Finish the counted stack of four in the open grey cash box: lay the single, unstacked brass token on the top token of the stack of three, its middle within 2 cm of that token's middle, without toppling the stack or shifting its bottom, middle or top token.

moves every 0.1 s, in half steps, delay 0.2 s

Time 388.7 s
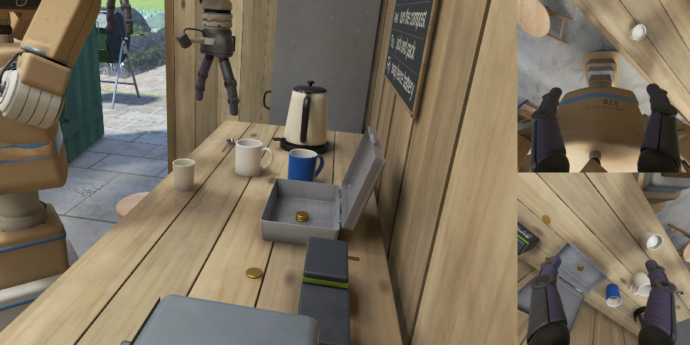C521 R477549475500600500444500583126t500426646i500574647e419483473 L411517536500600500556500417126t500575646i500426647e353486558

R496498500 L496498500
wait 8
R498498496t500501500i500499500
R507504479501500497500t500512500i500488500
R516516456502500495500
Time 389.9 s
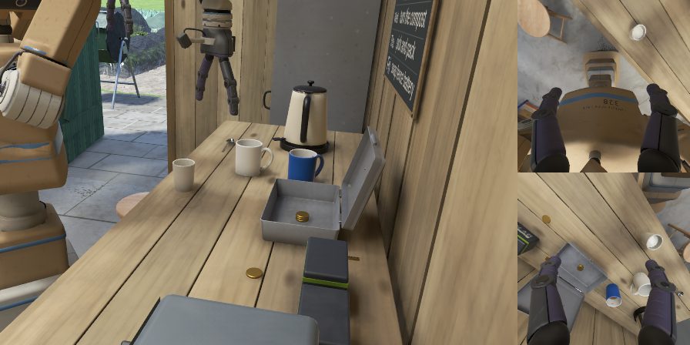C521 R477549475500600500444500583126t500426646i500574647e419483473 L411517536500600500556500417126t500575646i500426647e353486558

R527532431504500494500t500511500i500489500
R532544415505500493500t500507499i500490499
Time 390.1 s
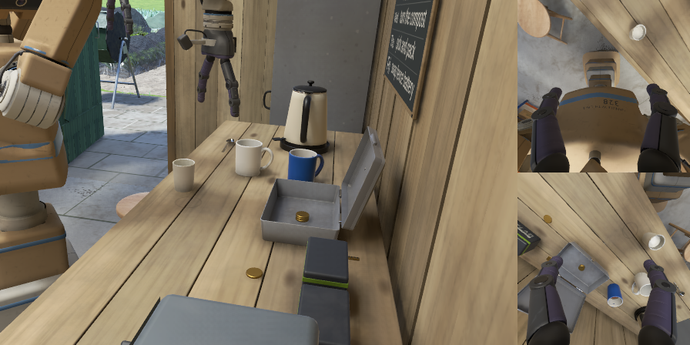C521 R479550473501600501444500583118t500432647i500567647e420483473 L411517536500600500556500417126t500575646i500426647e353486558

R537554408505500493500t500506500i500489500
R537556411503500492500t500505500i500489500
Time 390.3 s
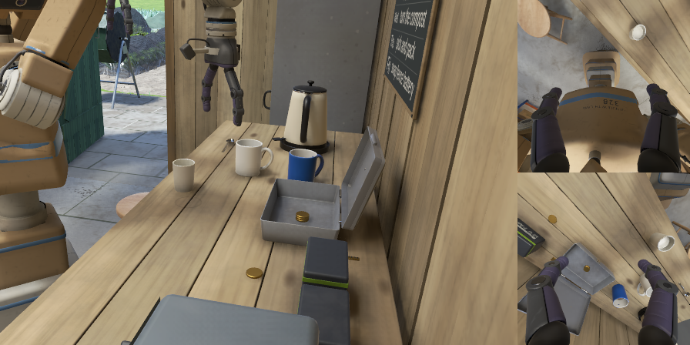C521 R482554465503600502443500583106t500438646i500561647e422484473 L411517536500600500556500417126t500575646i500426647e353486558

R534562414503500492500t500506500i500488500
R531566418503500492500t500507500i500489496
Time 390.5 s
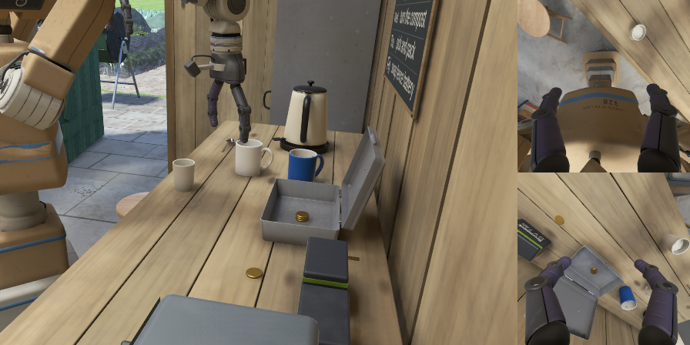C521 R486560456505600505443499582095t500442646i500554647e427486472 L411517536500600500556500417126t500575646i500426647e353486558

R532572420504500489500t500508500i500489492 L495498503
R531576422504500489500t500508500i500487485
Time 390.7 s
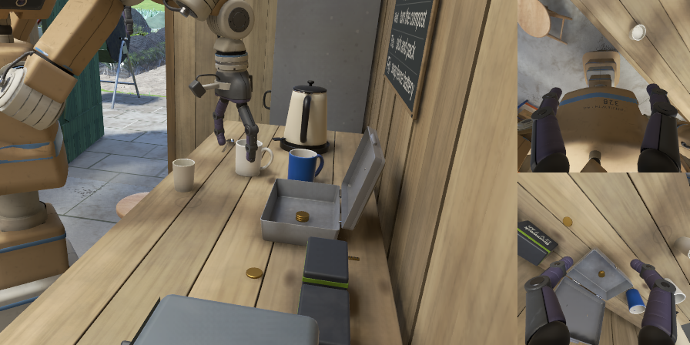C521 R490566447507600506443499582085t500446646i500548647e433489469 L411517536500600500556500417126t500575646i500426647e353486558

R527580429503500492500t500508498i500489487
R526584434503502492500t500508494i500496493
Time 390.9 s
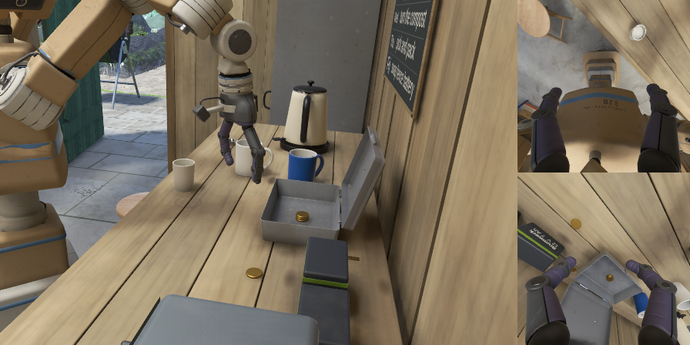C521 R494574439510599508443499582072t500450646i500540642e439492465 L411517536500600500556500417126t500575646i500426647e352486558

R523590442505502491500t500508491i500497496
R518592451505500491500t500509489i500499499
